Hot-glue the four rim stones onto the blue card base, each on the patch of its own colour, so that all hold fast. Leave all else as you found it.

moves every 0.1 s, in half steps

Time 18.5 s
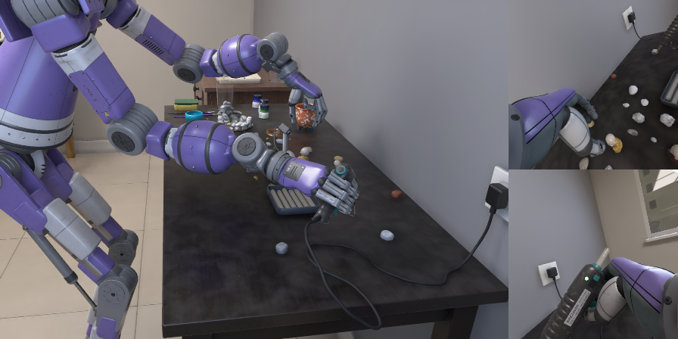C523 R553595444585553496519462410018t515523624i521558625m504554623r488569621e438580494 L544590551500600500403500525042t515482625i524425625m506425625r490460566e460560598

B550462482
B547464483
B545466484
B540469486
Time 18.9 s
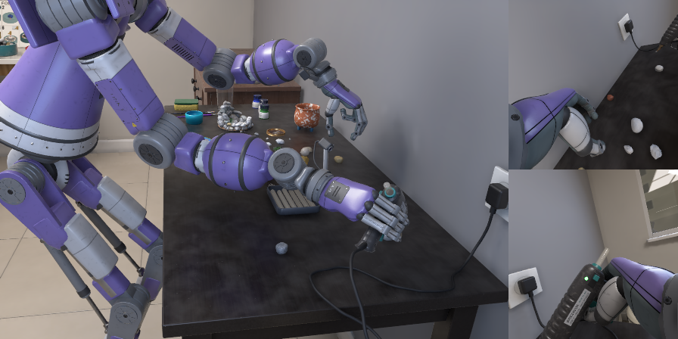C523 R569596420584553491515462409018t515523624i521558625m504554623r488569621e456580476 L566590528500600500405500530042t515482625i524425625m506425625r490460566e484560579

B536473487
B531477489
B526481490
B521484492
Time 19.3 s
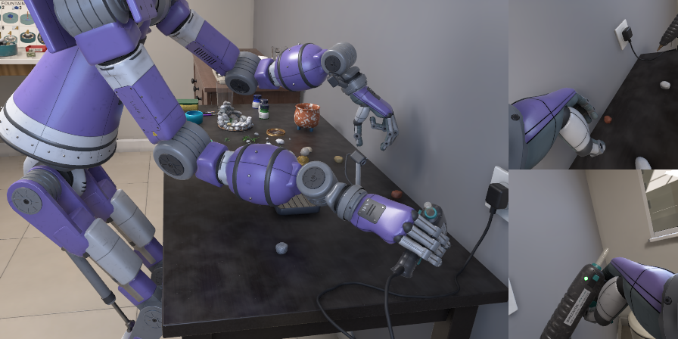C523 R579596404584553489512462408018t515523624i521558625m504554623r488569621e468580464 L579590512500600500406500533042t515482625i524425625m506425625r490460566e499560565

B515488495
B509493497
hold
hold
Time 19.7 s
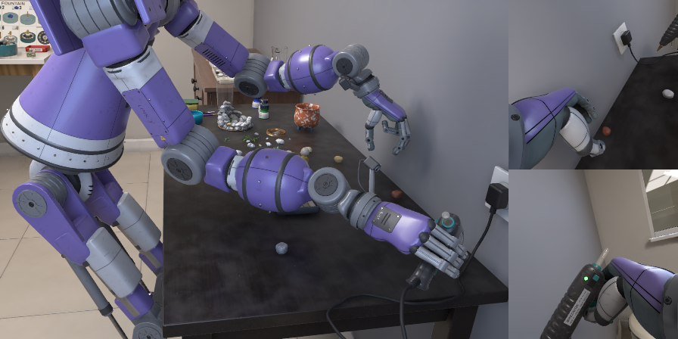C523 R582596398584553488511462408018t515523624i521558625m504554623r488569621e472580460 L584590506500600500406500534042t515482625i524425625m506425625r490460566e504560561

hold
hold
R489500495 L523500493
R481498493e478512490 L544500490
